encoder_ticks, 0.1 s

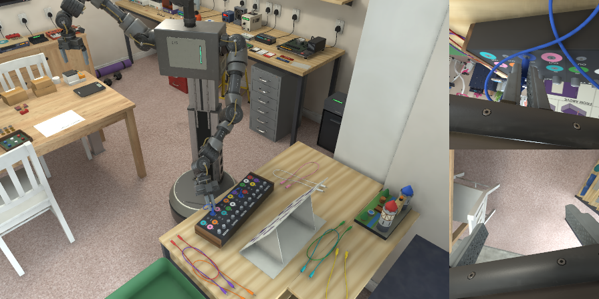R joints -4 135 8 109 -74 43 120, 370 -513 1388, 0 0 -100, 0 100 0, 110. L joints 46 9 -57 37 7 -53 79, 743 286 885, 59 41 -70, -59 80 -3, 10. Torso joints 924. Base. Camera 1812 629 2115, -76 -20 -62, -24 97 -2
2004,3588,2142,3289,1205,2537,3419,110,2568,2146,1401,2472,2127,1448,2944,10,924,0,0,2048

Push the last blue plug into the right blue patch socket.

1992,3592,2146,3282,1208,2538,3419,110,2580,2116,1402,2386,2118,1500,2951,0,923,0,0,2048
